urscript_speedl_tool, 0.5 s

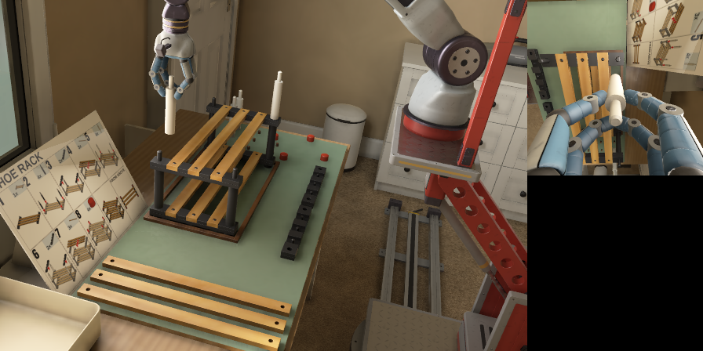R -167 501 1284, 0 100 1, -97 0 26, 18, tips 18 -16 146, 18 18 146, -18 4 142, -18 -6 142. Base. Camera 855, 5 49 87, 99 -11 0

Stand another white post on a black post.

speedl(in_tool([0.072, 0.014, 0.044, 0.00, 0.00, 0.00]), a=5)
rq_move(249)
set_thumb([0.000, 0.000, 0.000])
set_index([0.000, 0.000, 0.000])
set_middle([0.000, 0.000, 0.000])
set_ring([0.000, 0.000, 0.000])
set_base([0.000, 0.000, 0.000])
